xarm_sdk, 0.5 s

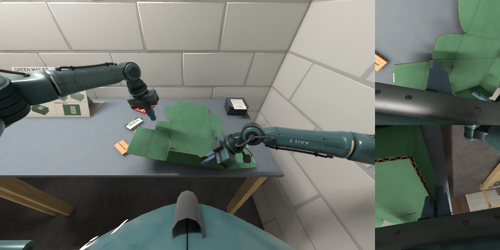R 387 -68 67, 0 65 -76, -100 1 1, 3. L 561 157 150, -1 -22 -97, -1 -97 22, 0. Base. Head 0 42. Camera 113 0 508, 74 0 -67, 0 -100 0
right.set_servo_cartesian([386.6, -68.4, 66.5, 179.5, 40.6, -90.6])
right.set_gripper_position(21)
left.set_servo_cartesian([561.3, 157.0, 149.8, 167.1, 0.1, -0.8])
left.set_gripper_position(0)
base.move(0.0, 0.0, 0.0)
head.move(-0.1, 42.1)

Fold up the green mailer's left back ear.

right.set_servo_cartesian([387.0, -83.9, 82.5, 178.9, 52.8, -91.3])
right.set_gripper_position(0)
left.set_servo_cartesian([588.1, 158.8, 136.6, 170.4, 0.0, -0.9])
base.move(-0.1, 0.0, 0.0)
